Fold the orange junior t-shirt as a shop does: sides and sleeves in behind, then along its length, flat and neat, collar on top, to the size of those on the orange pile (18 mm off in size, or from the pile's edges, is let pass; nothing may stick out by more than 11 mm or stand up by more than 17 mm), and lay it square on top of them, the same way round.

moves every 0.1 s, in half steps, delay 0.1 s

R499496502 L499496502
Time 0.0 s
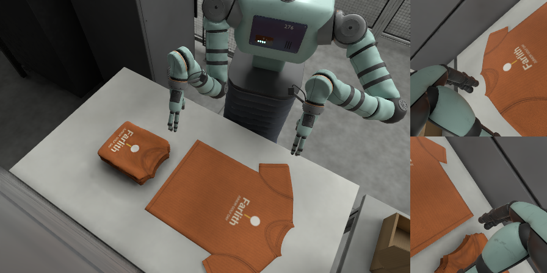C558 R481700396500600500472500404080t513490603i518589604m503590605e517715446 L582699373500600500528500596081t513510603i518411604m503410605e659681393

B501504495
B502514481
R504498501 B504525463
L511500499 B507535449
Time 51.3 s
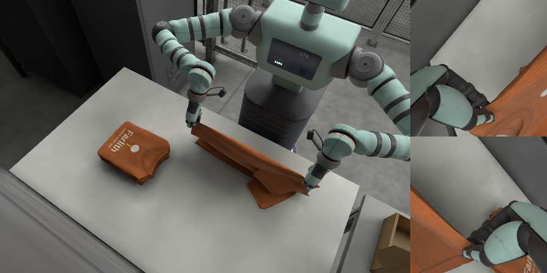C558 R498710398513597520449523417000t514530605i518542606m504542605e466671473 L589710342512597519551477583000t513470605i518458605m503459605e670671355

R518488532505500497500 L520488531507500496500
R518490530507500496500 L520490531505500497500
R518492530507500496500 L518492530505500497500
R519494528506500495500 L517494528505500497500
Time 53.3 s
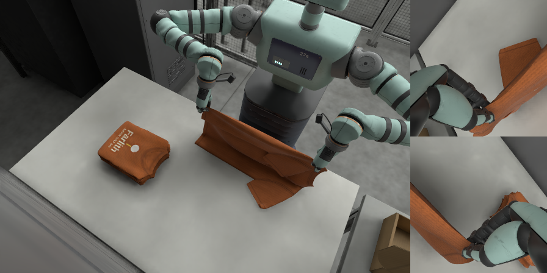C558 R507708413517595528450532420000t514530605i518542606m504541605e465664479 L598708356517595528550468581000t513470605i518458605m503459605e677663358

hold
R498502499502498499500 L498504499501500498500
R495508494 L495510494
R493512489502500499500 L495512490502502499500
R493514489503500497500 L495514490503502497500
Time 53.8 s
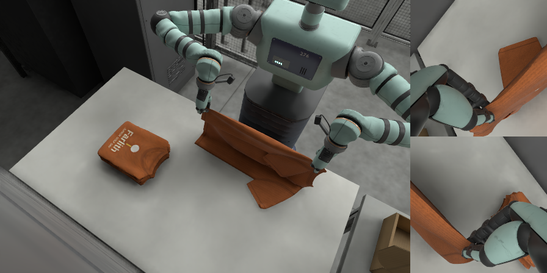C558 R506709412518594529451534420000t514530605i518542606m504541605e465665478 L597709355518594528549467580000t513470605i518458605m503459605e676665357

R493516489503500497500 L493516489503500497500
R493516489502500499500 L493516489502500499500
R493516489502500499500 L491516489502500499500
R491518487502500499500 L491518487503500497500
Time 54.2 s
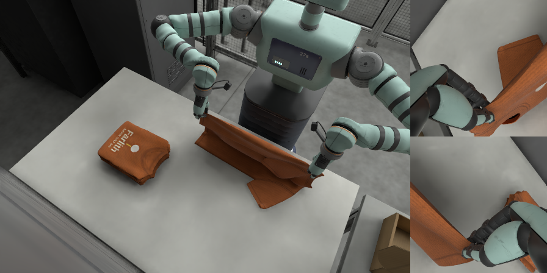C558 R504713409519593531451537421000t514530605i518542606m504541605e465668477 L596713352520593531549464579000t513470605i518458605m503459605e674667356

R491520487502500499500e504526487 L492518485505500497500
R491520487503500497500 L492518485
R492520485503500497500 L490520485502500499500
R490520485504500499500 L490520485503500497500
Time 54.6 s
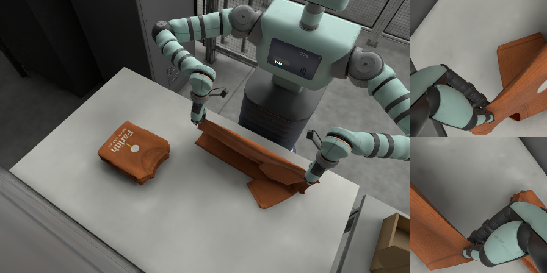C558 R502718406521592534452540422000t514530605i518542606m504541605e466672474 L593718349521592534548460578000t513470605i518458605m503459605e671671355

R490520485504500499500 L490520485502500499500
R489520486502500499500 L491520483502500499500
R491520487503500497500 L490520485503500497500
R492520485503500497500 L490520485503500497500e478526496
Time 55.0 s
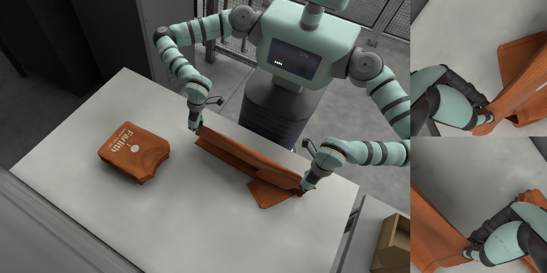C558 R500723402523590537453544423000t514530605i518542606m504541605e467677471 L591724344523590537547457577000t513470605i518458605m503459605e666675354

R490520485502500499500 L488520484504500499500
R490520485504500499500 L491520483504500499500
R492520485505500497500 L491518483503500497500
R492518485503500497500 L490518485503500497500
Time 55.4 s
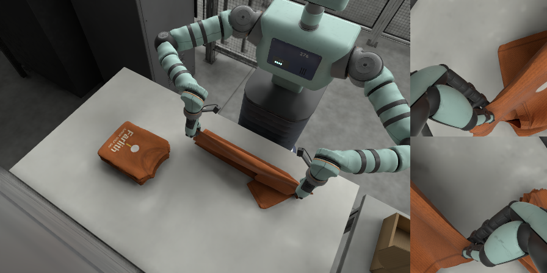C558 R498728399525588540454547425000t514530605i518542606m504541605e468679468 L588728341525588540547453575000t513470605i518459605m503459605e663679353

R491518487503500497500 L490518485503500497500
R491518487505500497500 L491516487503500497500
R491516487 L491516487504500499500
R491514487502500499500 L491516487504500499500
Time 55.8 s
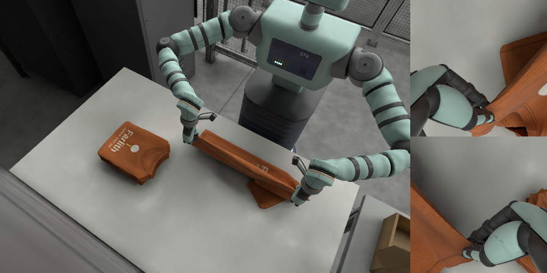C558 R496733395527586543455551427000t514530605i518542606m504541605e470682465 L586732337527586542545450574000t513470605i518459605m503459605e658682352

R493512488502500499500 L493514488502500499500
R493512489502500499500 L493512489502500499500
R494510492502500499500 L494510492503500497500
R496508493502500499500 L494508492
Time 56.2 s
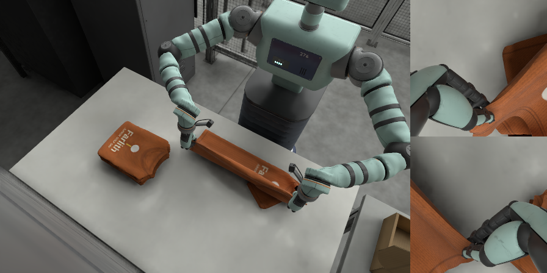C558 R494736392528585545456553428000t514530605i518542606m504541605e471685462 L584736334528585545545447572000t513470605i518459605m503459605e654684352

R497504495502500499500 L497504495
L500498500500500500500
hold
hold
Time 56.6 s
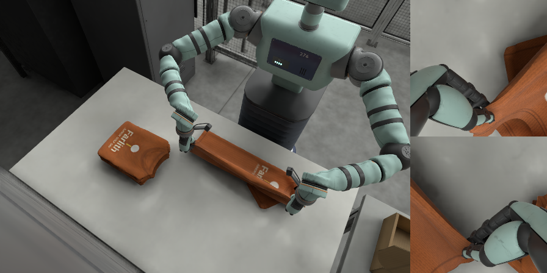C558 R493738391529583547456555429000t514530605i518542605m504541605e472685460 L583738333529584546544445571000t513470605i518459605m503459605e652685352

hold
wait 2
R499498502 L502498501
R498500499 L499500498
R497504495502500501500 L495504494502500499500
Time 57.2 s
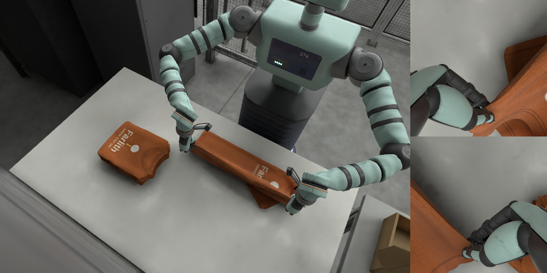C558 R493738391529584547456555429000t514530605i518542605m504541605e472686460 L583738332529584546544445571000t513470605i518459605m503459605e652685352

R494506492502500499500 L494506492
R493508489502500499500 L495508490502500499500
R495508490502500499500 L495508490
R495508490502500499500 L493508488502500499500
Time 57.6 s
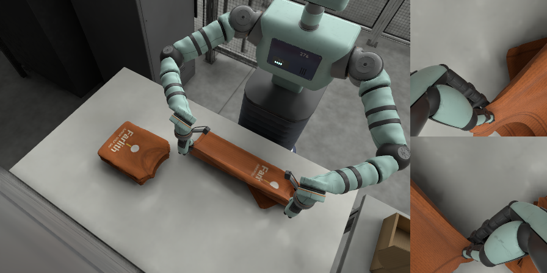C558 R491740389530582548457557430000t514530605i518542605m504541605e474686458 L582740331530583548544444570000t513470605i518459605m503459605e649686352

R493510489502502499500 L493508488504500499500
R491510489502500499500 L493510489
R491510487502500499500 L491510487502500499500
R492510485502500499500 L492510485503500497500
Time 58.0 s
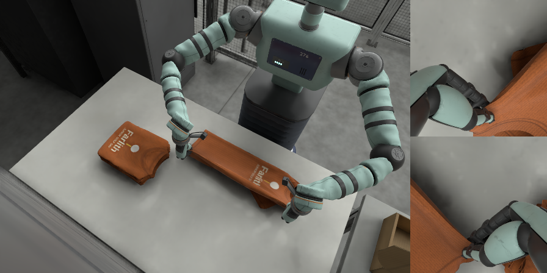C558 R489743385531581550458559432000t514530605i518542605m504541604e476688453 L580743327531581550543441568000t513470605i518459605m503459605e644688352

R491510487502500499500 L491510487503500497500
R491510487502500499500 L491510487502500499500
R491510487502500499500 L491512487502500499500
R493510488502500499500 L491512487
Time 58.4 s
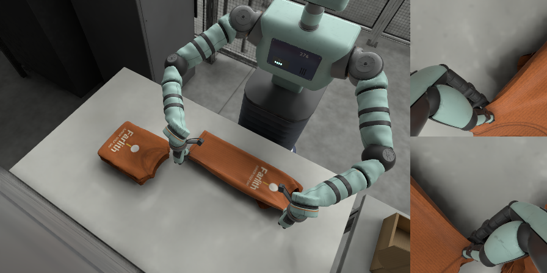C558 R487746382533579552458561433000t514530605i518542605m504540604e478689450 L578745324532579553542438567000t513470605i518459605m503459605e639689352

R491510487 L491510487501500498500
R491510487502500501500 L491508487
R493508488 L491508487500500500500
R493508489500500500500 L493508488500500500500
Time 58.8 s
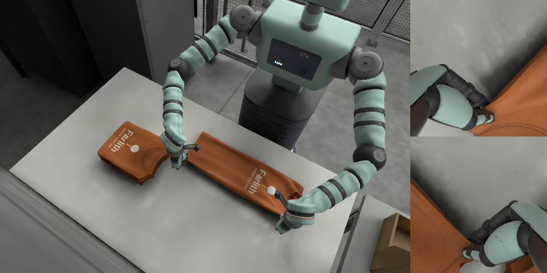C558 R485749379533578554459563434000t514530605i518542605m504540604e482690445 L576748321533577554541437566000t513470605i518459605m503459605e633690353

R495508490 L495508490
R494506492500500500500 L494506492500500500500
R496504493 L494506492
R496504493 L496504493
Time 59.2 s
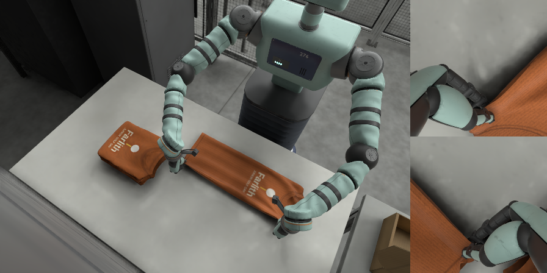C558 R484751376534577554459564435000t514530605i518542605m504540604e485691442 L574751318533577554541436565000t513470605i518459605m503459605e627691354

hold
L501498502
hold
hold
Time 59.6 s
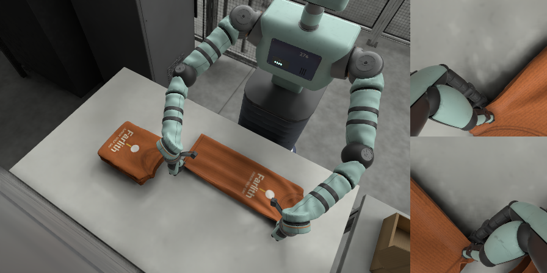C558 R483752375534577554459564435000t514530605i518542605m504540604e486691440 L573752316533577554541436565000t513470605i518459605m503459605e625691355

hold
L501496502
R499498502
R500496500 L500496500
R499496498 L499496498
R499496498 L499496498
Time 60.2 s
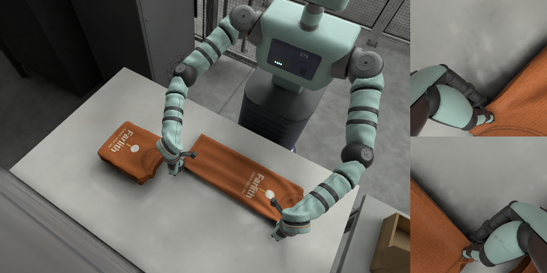C558 R483752375534577554459564435000t514530605i518542605m504540604e487691439 L573752316533577554541436565000t513470605i518459605m503459605e624691355

R499496498 L498496499
R499496498 L499494498
R499496498 L499494498
R499496502
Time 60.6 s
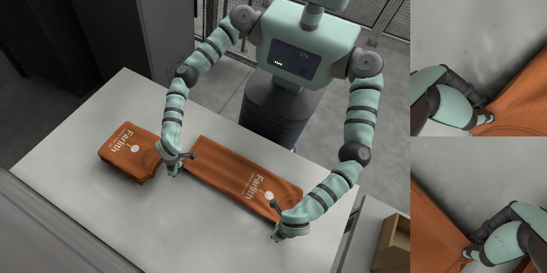C558 R482752373534577554459564435000t514530605i518542605m504540604e488691438 L572752315533577554541436565000t513470605i518459605m503459605e622690355

hold
hold
hold
hold
hold
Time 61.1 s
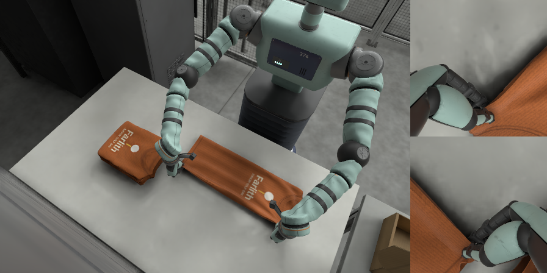C558 R482752373534577554459564435000t514530605i518542605m504540604e488690438 L572752315533577554541436565000t513470605i518459605m503459605e622690355

L503496505
hold
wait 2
R503494505t504537479i497477487m500491494 Lt505463479i498522487m501510494
Rt501519492i499495497m499503499 Lt502481491i499506496m500497498
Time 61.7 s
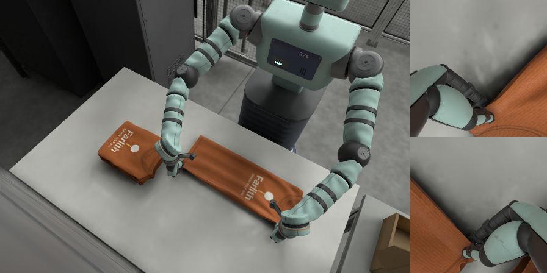C558 R482752373534577554459564435000t514530605i518542605m504540604e488690438 L572752315533577554541436565000t513470605i518459605m503459605e622690355

R501496502t499495499i500513500m499513500 Lt501505498i500486500m500487500
Rt498486500i500519500m500517501 Lt500514499i500484500m500484500
Rt498481500i500520499m500518501 Lt500518500i501479500m500482501
Rt499487500i500512499m500513501 Lt500513501i500487500
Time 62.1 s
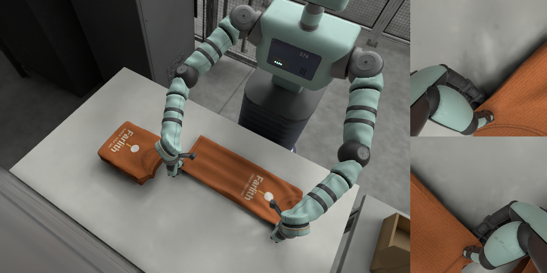C558 R482752373534577554459564435011t513528604i518552606m503551604e488690438 L572752315533577554541436565012t513473603i517449605m503448604e622690355

Rt500495500i500504500m500506501 L503496503t500505500i500494500m500490501
Rm500505501 Lm500492501
Lt500499500m500493501
Rt500501500m500504500 Lm500493501
